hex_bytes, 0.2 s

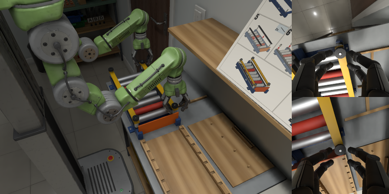R 102 689 667, 8 100 -4, 99 -7 13, 38, tips 18 -27 147, 18 27 146, -18 27 146, -18 -27 147. L -49 688 1037, 1 100 -7, 99 0 14, 39, tips 19 28 147, 18 -28 147, -18 -27 146, -18 27 146. Base. Camera 799, -3 68 73, 100 5 0

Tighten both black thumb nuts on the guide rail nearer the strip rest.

8148637F4793813265B288008008008008008008008008008008008008158617ED799800267B05800800800800800800800800800800800800800800800
